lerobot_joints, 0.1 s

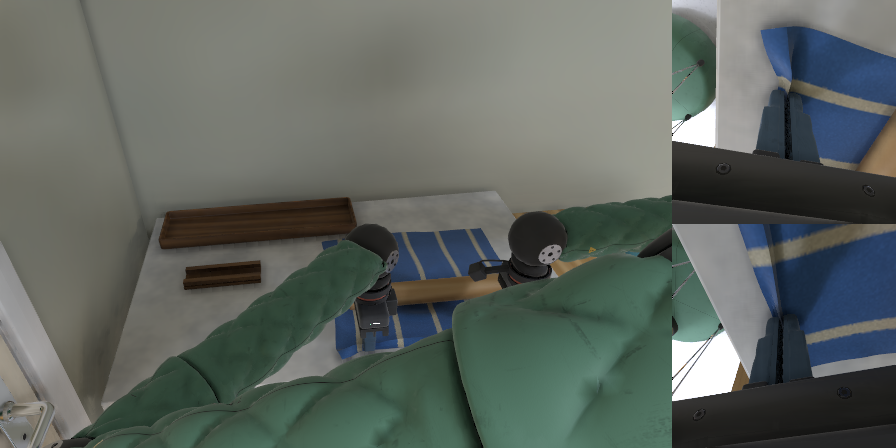R joints 54 27 -88 115 -126 90 5, 538 40 14, 0 0 -100, 99 -13 0, 2. L joints 27 57 -52 120 55 -88 -45, 573 307 14, 0 -1 -100, 99 -13 0, 2. Torso joints 846. Base. Camera -28 496 714, 80 -18 -57, -23 -97 -2
{"right_j1.pos": 54.1, "right_j2.pos": 27.4, "right_j3.pos": -87.9, "right_j4.pos": 115.1, "right_j5.pos": -125.6, "right_j6.pos": 90.3, "right_j7.pos": 4.6, "right_grip.pos": 2, "left_j1.pos": 26.9, "left_j2.pos": 57.1, "left_j3.pos": -51.9, "left_j4.pos": 119.7, "left_j5.pos": 54.6, "left_j6.pos": -87.8, "left_j7.pos": -45.4, "left_grip.pos": 2, "t1.pos": 846.3, "forward.pos": 0.0, "left.pos": 0.0, "turn_left.pos": 0.0}

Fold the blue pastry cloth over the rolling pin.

{"right_j1.pos": 54.9, "right_j2.pos": 27.5, "right_j3.pos": -87.3, "right_j4.pos": 115.9, "right_j5.pos": -124.6, "right_j6.pos": 91.3, "right_j7.pos": 4.8, "right_grip.pos": 3, "left_j1.pos": 27.7, "left_j2.pos": 57.3, "left_j3.pos": -51.4, "left_j4.pos": 120.5, "left_j5.pos": 55.6, "left_j6.pos": -88.9, "left_j7.pos": -45.1, "left_grip.pos": 4, "t1.pos": 846.2, "forward.pos": 0.0, "left.pos": 0.0, "turn_left.pos": 0.0}
